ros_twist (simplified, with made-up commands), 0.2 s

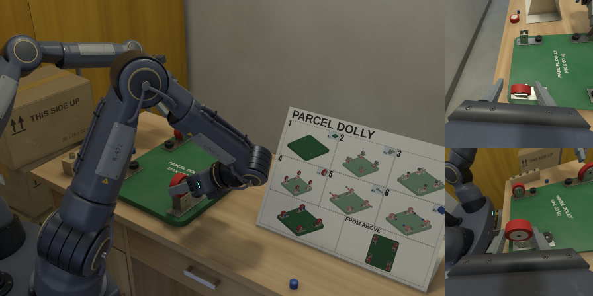R 374 -210 843, -8 85 -52, 99 -2 -17, 54. L 644 23 865, 11 -72 -69, -99 2 -17, 66. Base. Camera -411 -912 1550, 70 52 -50, 59 -81 -2

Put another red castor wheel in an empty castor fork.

right_twist: {linear: {x: 0.000, y: 0.000, z: -0.020}, angular: {x: 0.00, y: 0.00, z: 0.00}}
right_gripper: {position: 0.044}
left_twist: {linear: {x: 0.000, y: 0.000, z: 0.000}, angular: {x: 0.00, y: 0.00, z: 0.00}}
left_gripper: {position: 0.066}
cmd_vel: {linear: {x: 0.000, y: 0.000}, angular: {z: 0.00}}
